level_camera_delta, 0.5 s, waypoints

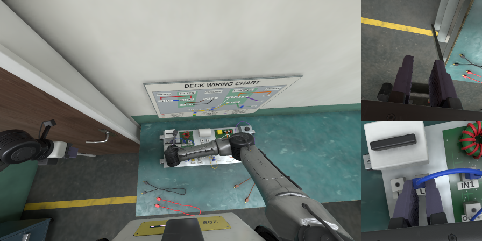R -47 773 142, -3 85 53, 100 0 6, 13. L -458 514 55, 0 100 0, 100 0 7, 24. Base. Head -4 69. Camera 851, 0 93 36, 100 0 0

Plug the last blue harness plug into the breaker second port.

R499513499500500500487 L500500500 B500500500
